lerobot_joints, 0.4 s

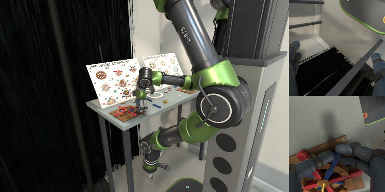R joints -49 -2 103 -35 -82 -113, 393 46 811, 1 4 -100, -95 31 0, 5, tips 0 -13 129, 12 7 130, -12 12 131. L joints 2 -40 91 1 -43 -71, 177 138 618, 34 -60 -72, -17 71 -68, 126, tips 0 75 145, 12 -74 147, -12 -74 147. Torso joints 641. Base. Camera -269 586 1225, 71 -62 -35, -67 -74 -4
{"right_j1.pos": -48.9, "right_j2.pos": -1.8, "right_j3.pos": 102.6, "right_j4.pos": -35.5, "right_j5.pos": -82.4, "right_j6.pos": -113.2, "right_grip.pos": 4, "right_thumb_x.pos": 0.0, "right_thumb_y.pos": -13.2, "right_thumb_z.pos": 128.6, "right_index_x.pos": 11.5, "right_index_y.pos": 6.6, "right_index_z.pos": 129.7, "right_middle_x.pos": -11.5, "right_middle_y.pos": 11.9, "right_middle_z.pos": 131.0, "left_j1.pos": 1.8, "left_j2.pos": -39.7, "left_j3.pos": 91.0, "left_j4.pos": 0.7, "left_j5.pos": -42.6, "left_j6.pos": -71.4, "left_grip.pos": 100, "left_thumb_x.pos": 0.0, "left_thumb_y.pos": 75.2, "left_thumb_z.pos": 145.4, "left_index_x.pos": 11.5, "left_index_y.pos": -74.1, "left_index_z.pos": 146.5, "left_middle_x.pos": -11.5, "left_middle_y.pos": -74.1, "left_middle_z.pos": 146.5, "t1.pos": 641.1, "forward.pos": 0.0, "left.pos": 0.0, "turn_left.pos": 0.0}

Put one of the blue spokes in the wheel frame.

{"right_j1.pos": -48.9, "right_j2.pos": -1.7, "right_j3.pos": 103.1, "right_j4.pos": -35.4, "right_j5.pos": -82.9, "right_j6.pos": -113.6, "right_grip.pos": 6, "right_thumb_x.pos": 0.0, "right_thumb_y.pos": -14.7, "right_thumb_z.pos": 128.6, "right_index_x.pos": 11.5, "right_index_y.pos": 8.6, "right_index_z.pos": 129.7, "right_middle_x.pos": -11.5, "right_middle_y.pos": 13.4, "right_middle_z.pos": 131.1, "left_j1.pos": 1.8, "left_j2.pos": -39.7, "left_j3.pos": 91.0, "left_j4.pos": 0.7, "left_j5.pos": -42.6, "left_j6.pos": -71.4, "left_grip.pos": 100, "left_thumb_x.pos": 0.0, "left_thumb_y.pos": 75.2, "left_thumb_z.pos": 145.4, "left_index_x.pos": 11.5, "left_index_y.pos": -74.1, "left_index_z.pos": 146.5, "left_middle_x.pos": -11.5, "left_middle_y.pos": -74.1, "left_middle_z.pos": 146.5, "t1.pos": 641.1, "forward.pos": 0.1, "left.pos": 0.0, "turn_left.pos": 0.0}
